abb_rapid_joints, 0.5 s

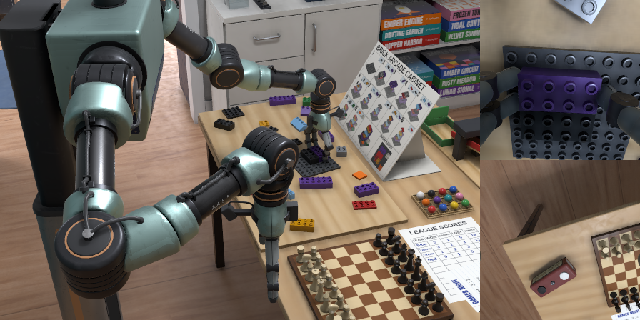R joints -3 72 133 75 -99 -49, 350 -360 327, 0 0 -100, 0 100 0, 126, tips 0 -75 146, 12 74 147, -12 74 147. L joints 33 24 38 21 -74 95, 535 473 40, 1 0 -100, 40 -92 0, 57, tips 0 37 145, 12 -38 146, -12 -38 146. Torso joints 767. Base. Camera 319 -1230 1107, -2 84 -54, 100 0 -3
T_ROB_R: MoveAbsJ [-3.3,72.4,132.9,74.8,-99.4,-48.8], vmax, fine, tool0;
T_ROB_R: g_MoveTo 126.1;
T_ROB_R: Set_thumb [0.0,-74.9,145.6];
T_ROB_R: Set_index [11.5,73.6,146.7];
T_ROB_R: Set_middle [-11.5,73.6,146.7];
T_ROB_L: MoveAbsJ [32.8,23.7,38.3,20.7,-73.9,94.5], vmax, fine, tool0;
T_ROB_L: g_MoveTo 57.4;
T_ROB_L: Set_thumb [0.0,36.8,144.6];
T_ROB_L: Set_index [11.5,-37.7,146.3];
T_ROB_L: Set_middle [-11.5,-37.8,145.9];
Set_torso [767.1];
Set_base [0.0,0.0,0.0];

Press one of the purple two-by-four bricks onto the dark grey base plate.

T_ROB_R: MoveAbsJ [-0.7,66.8,132.5,72.0,-105.1,-50.0], vmax, fine, tool0;
T_ROB_L: MoveAbsJ [35.3,22.9,30.5,20.4,-67.4,92.6], vmax, fine, tool0;
T_ROB_L: g_MoveTo 42.3;
T_ROB_L: Set_thumb [0.0,11.4,138.1];
T_ROB_L: Set_index [11.5,-16.5,142.4];
T_ROB_L: Set_middle [-11.5,-16.5,142.4];
Set_base [-0.3,-0.2,0.0];
